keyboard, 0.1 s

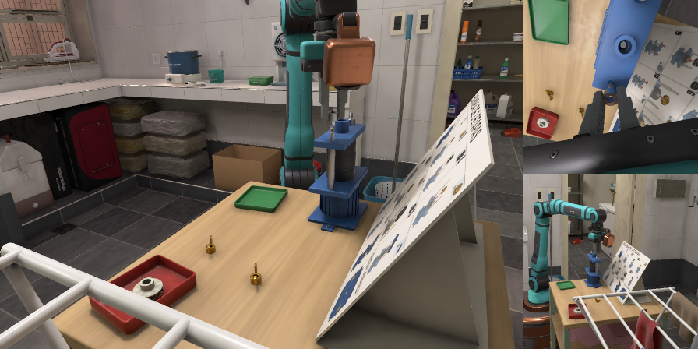R 122 134 637, 0 100 0, 100 0 2, 18. Camera 1170, -2 36 93, 100 5 0

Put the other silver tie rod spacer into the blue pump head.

> f4 w1 x18
